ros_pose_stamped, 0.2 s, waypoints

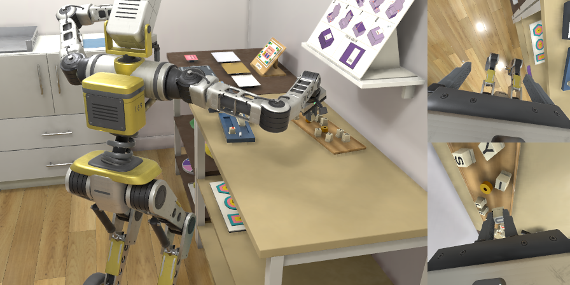R 391 -555 75, 56 1 -83, -69 56 -46, 19. L 323 111 210, 0 0 -100, 0 -100 0, 110. Base. Camera -1329 -827 792, 84 32 -44, 36 -93 1
right_pose: {position: {x: 0.3908, y: -0.5553, z: 0.0750}, orientation: {x: -0.449, y: 0.843, z: -0.135, w: 0.263}}
right_gripper: {position: 0.0189}
left_pose: {position: {x: 0.3229, y: 0.1105, z: 0.2098}, orientation: {x: 1.000, y: 0.001, z: 0.000, w: 0.000}}
left_gripper: {position: 0.1100}
base: {forward: 0.0000, left: 0.0000, turn_left: 0.000}

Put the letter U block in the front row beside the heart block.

right_pose: {position: {x: 0.3826, y: -0.5385, z: 0.0762}, orientation: {x: -0.522, y: 0.808, z: -0.135, w: 0.240}}
right_gripper: {position: 0.0099}
base: {forward: -0.0001, left: 0.0000, turn_left: 0.000}
